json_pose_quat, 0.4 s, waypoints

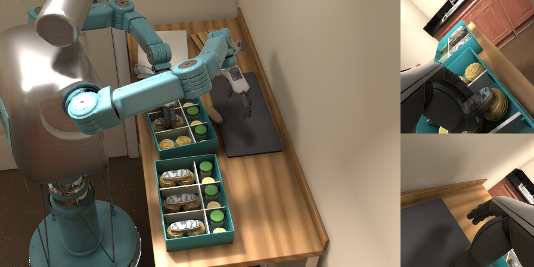R 571 -224 130, -1 -2 -100, 3 -100 2, 96, tips 15 -11 123, 21 104 125, 4 104 125. L 362 -107 52, -1 -8 -100, 14 99 -8, 31, tips 15 -24 124, 21 -70 125, 4 -70 126. Base. Camera -163 -1390 1386, 32 62 -71, 89 -45 0
{"right": {"position": [0.571, -0.224, 0.130], "rotation": [0.010, 1.000, 0.017, -0.006], "gripper": 0.096, "thumb": [0.015, -0.011, 0.123], "index": [0.021, 0.104, 0.125], "middle": [0.004, 0.104, 0.125]}, "left": {"position": [0.362, -0.107, 0.052], "rotation": [0.002, -0.070, -0.997, 0.042], "gripper": 0.031, "thumb": [0.015, -0.024, 0.124], "index": [0.021, -0.070, 0.125], "middle": [0.004, -0.070, 0.126]}, "base": [0.000, 0.000, 0.000]}

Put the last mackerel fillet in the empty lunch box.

{"right": {"position": [0.549, -0.171, 0.089], "rotation": [0.035, 0.999, 0.002, -0.019], "middle": [0.004, 0.105, 0.125]}, "left": {"position": [0.365, -0.097, 0.087], "rotation": [0.001, -0.072, -0.996, 0.043], "gripper": 0.040, "thumb": [0.015, -0.019, 0.124], "index": [0.021, -0.074, 0.125], "middle": [0.004, -0.074, 0.126]}}
